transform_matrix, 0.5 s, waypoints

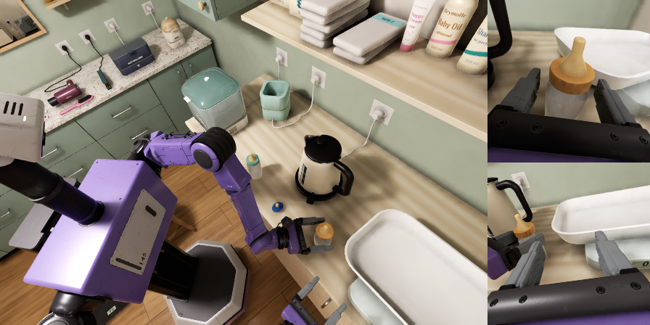R 630 -65 144, 63 75 -18, 76 -64 0, 72. L 630 114 87, 95 25 -18, 26 -97 0, 78. Camera 555 -156 878, -24 54 -81, 97 17 -18
right matrix: 0.112 0.764 0.635 0.630 0.135 -0.645 0.752 -0.065 0.984 0.002 -0.176 0.144; gripper: 0.072
left matrix: 0.178 0.258 0.950 0.630 0.046 -0.966 0.254 0.114 0.983 -0.002 -0.184 0.087; gripper: 0.078

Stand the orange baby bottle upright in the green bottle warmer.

right matrix: 0.121 0.769 0.628 0.629 0.148 -0.639 0.755 -0.065 0.982 0.002 -0.191 0.144
left matrix: 0.170 0.257 0.951 0.630 0.044 -0.966 0.253 0.115 0.984 -0.002 -0.176 0.084; gripper: 0.048
